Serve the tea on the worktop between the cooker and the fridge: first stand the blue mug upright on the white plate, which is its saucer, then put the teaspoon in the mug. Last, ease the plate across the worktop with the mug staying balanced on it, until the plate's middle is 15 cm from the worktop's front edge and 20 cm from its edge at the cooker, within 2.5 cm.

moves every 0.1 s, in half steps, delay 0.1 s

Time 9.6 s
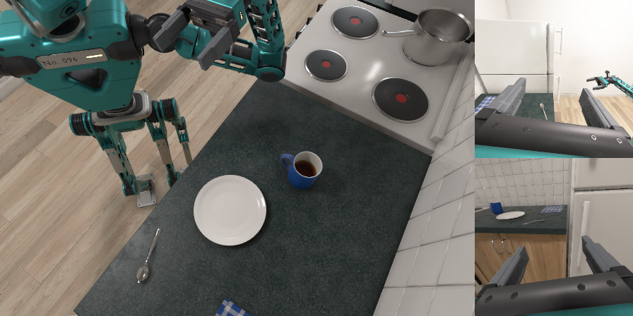C564 R338669283590512458460487409094e284681376 L473589338442513420421516560094e523652395

hold
L504506499502496500500
L513516496504492501500
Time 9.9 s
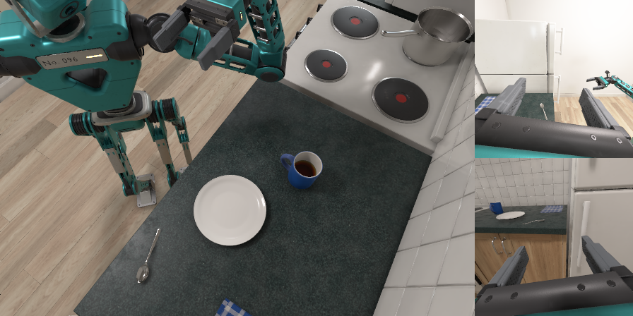C564 R338669283590512458460487409094e284681376 L473590338443514419421515559094e523652395

L528530492510484504500
L544546489515474505500
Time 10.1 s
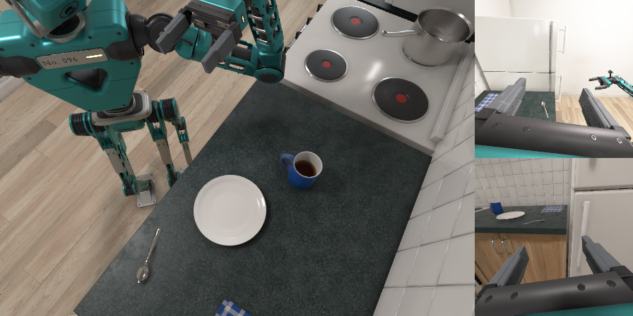C564 R338669283590512458460487409094e284681376 L476593337447516417417513555094e523655395

L559564488519464505500
L569578485523458506500
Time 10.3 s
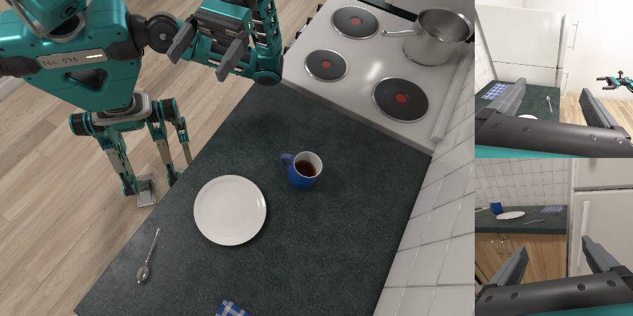C564 R338669283590512458460487409094e284681376 L481597336455519413412509548094e522657395

L574584482527454507500
L576586484527452507500
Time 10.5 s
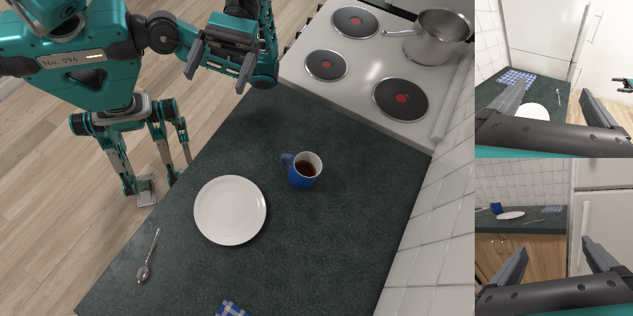C564 R338669283590512458460487409094e284681376 L491609334473529408404501529094e519664397

L577586487527452507500
L577586488527452507500
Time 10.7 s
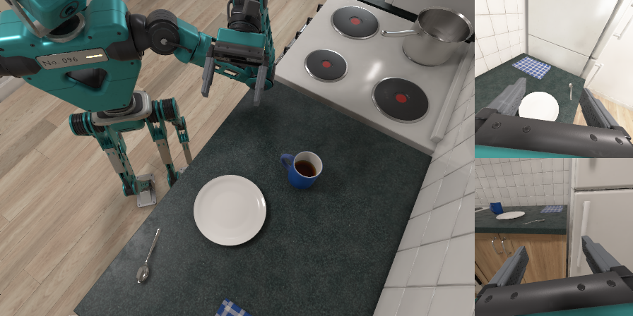C564 R338669283590512458460487409094e284681376 L497616333485535408401497515094e518667398

L577586488527452507500e487518544
L577588490527452507500e491508553
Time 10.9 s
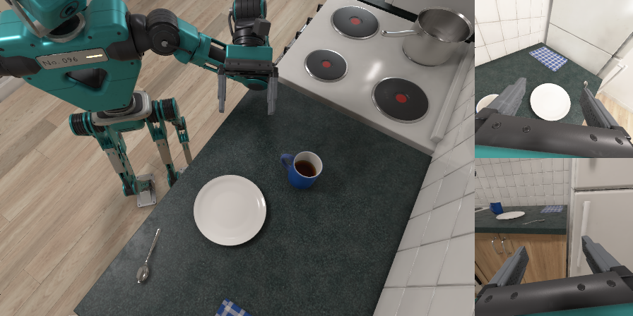C564 R338669283590512458460487409094e284681376 L508628331504547412401493492094e515671404

L576586492527454507500e495502544
L575586490527454507500
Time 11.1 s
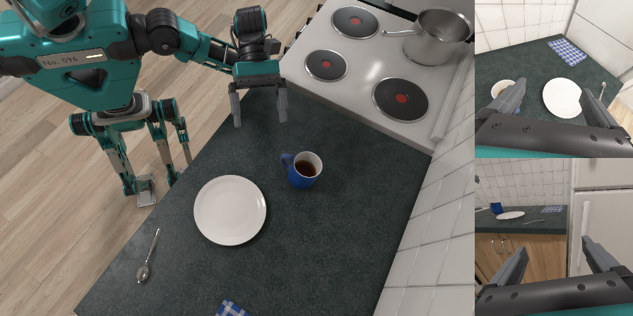C564 R338669283590512458460487409094e284681376 L516637330518555419404492474094e514672409

L574586492527452507500
L572584494525452506500
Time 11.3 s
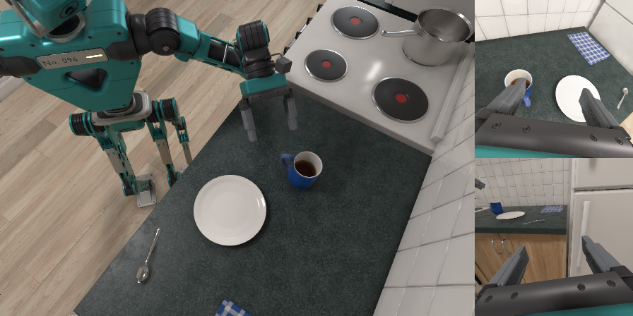C564 R338669283590512458460487409094e284681376 L522645329527562426408493461094e514672411

L566578495523456506500
L558568495521462506500
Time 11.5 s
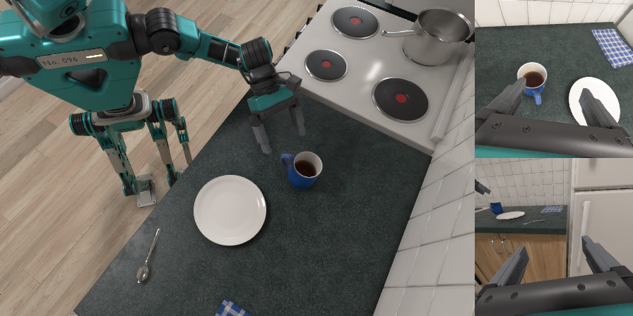C564 R338669283590512458460487409094e284681376 L530654329537569438417495444094e514670413

L543550497515472505500
L529532499510482504500
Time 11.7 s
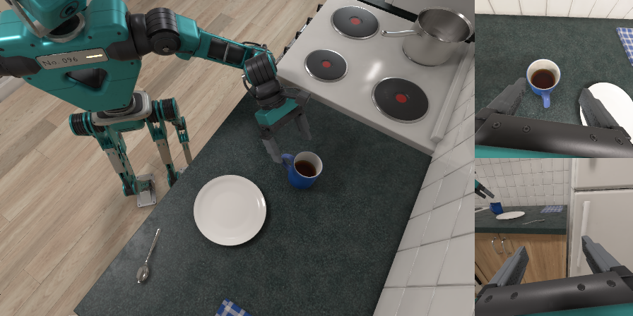C564 R338669283590512458460487409094e284681376 L537662329544575451426499432094e516667413

L514516500506490501500
L504506501
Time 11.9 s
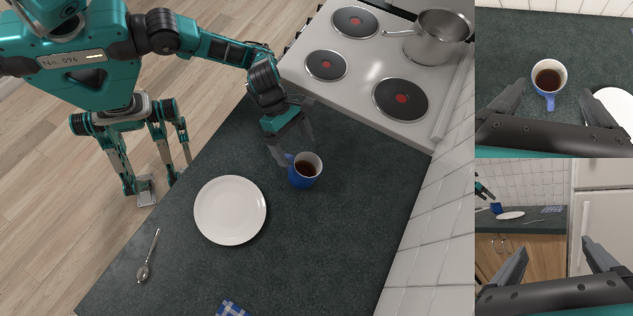C564 R338669283590512458460487409094e284681376 L539664329545576454429499429094e517666413

hold
L500500498
hold
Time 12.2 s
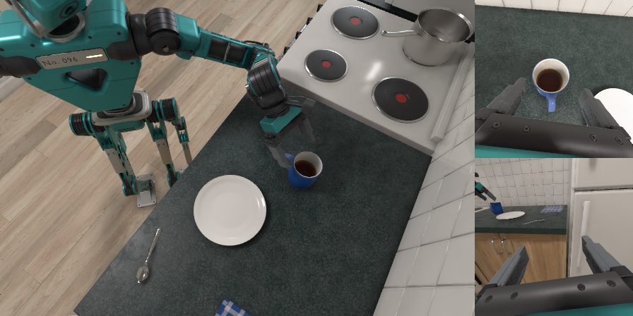C564 R338669283590512458460487409094e284681376 L539664329546576455430500429094e517666413

L504504499
L510512500
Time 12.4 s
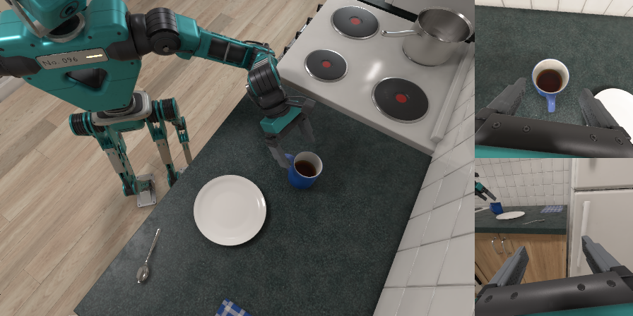C564 R338669283590512458460487409094e284681376 L539664328546576455430500429094e517666412

L519526493
L529540485
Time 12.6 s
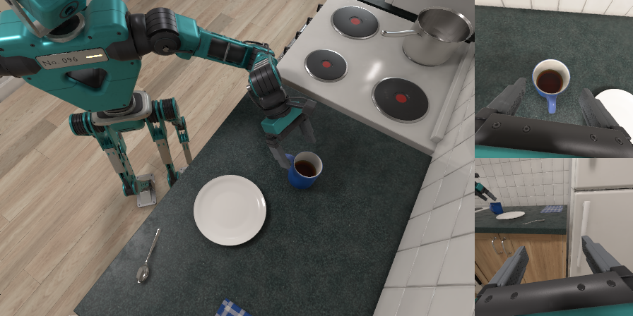C564 R338669283590512458460487409094e284681376 L540665328546576455429500429094e516667413

L530546479
L528544476
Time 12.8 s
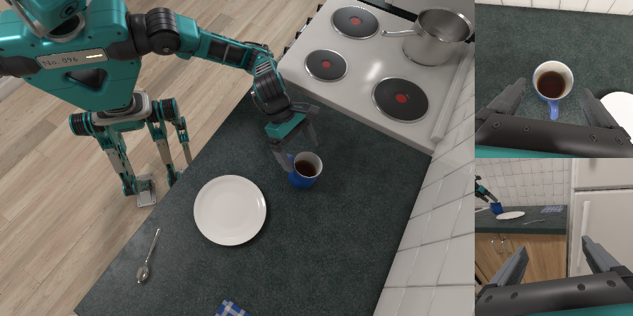C564 R338669283590512458460487409094e284681376 L544671326546577455429500429094e515668413

L524540478
L522536479
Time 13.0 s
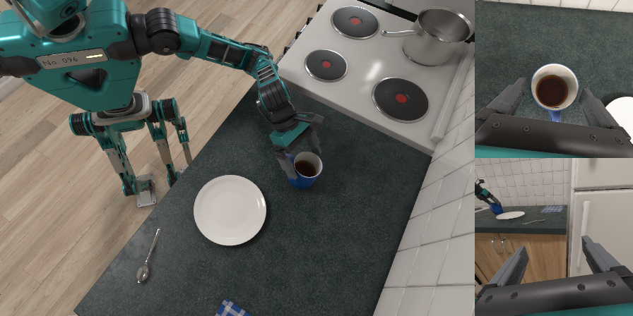C564 R338669283590512458460487409094e284681376 L546674324546577455429500429094e515668413

L515526484
L510518489
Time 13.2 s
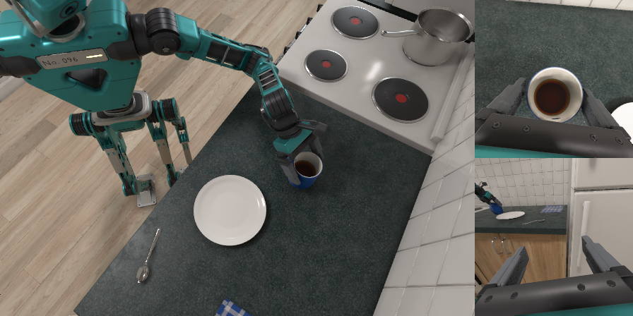C564 R338669283590512458460487409094e284681376 L549679321546577455429500429094e515669412

L505508495
hold
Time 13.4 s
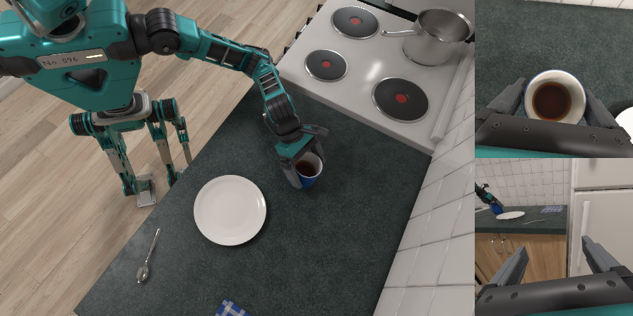C564 R338669283590512458460487409094e284681376 L550681320546577455429500429094e515669412

L500500500500500502460
L500500500500500502460
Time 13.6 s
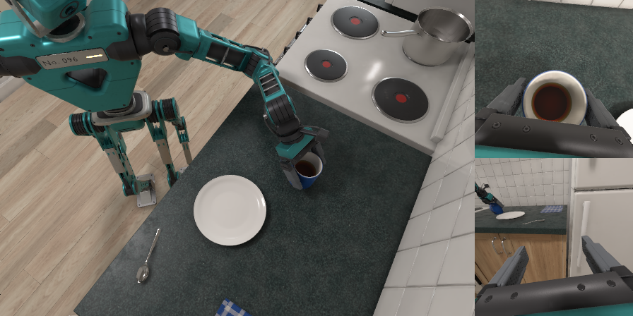C564 R338669283590512458460487409094e284681376 L550681320546576454429500429094e515669412

L500500500500500500460
L500500500500500500460
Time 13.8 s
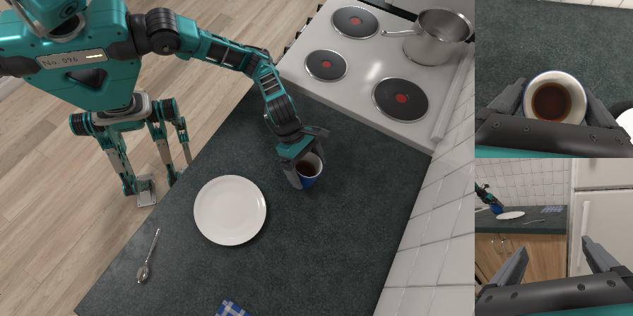C564 R338669283590512458460487409094e284681376 L550681320545577454429499429090e515669412

L500502500500500500460
L500500500500500500490
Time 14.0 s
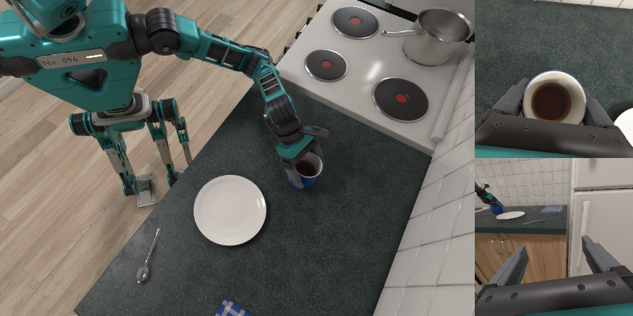C564 R338669283590512458460487409094e284681376 L550681320545577454429500429084e515669412

L500500500500500500490
L500500500500500500490
